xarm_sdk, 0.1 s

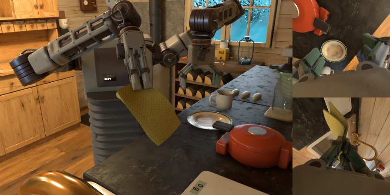R 666 65 1188, 67 11 -73, 73 6 68, 6. L 458 296 1106, 0 0 -100, 0 -100 0, 112. Camera 1309 7 1383, -94 10 -34, 12 99 -3
right.set_servo_cartesian([666.3, 64.6, 1187.6, 137.0, -2.0, 96.9])
right.set_gripper_position(44)
left.set_servo_cartesian([457.8, 296.0, 1105.7, 180.0, 0.1, 0.0])
left.set_gripper_position(850)

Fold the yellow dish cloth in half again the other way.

right.set_servo_cartesian([686.9, 75.2, 1188.4, 140.0, -1.1, 93.3])
right.set_gripper_position(0)
left.set_servo_cartesian([457.7, 295.6, 1105.9, 180.0, 0.0, 0.0])
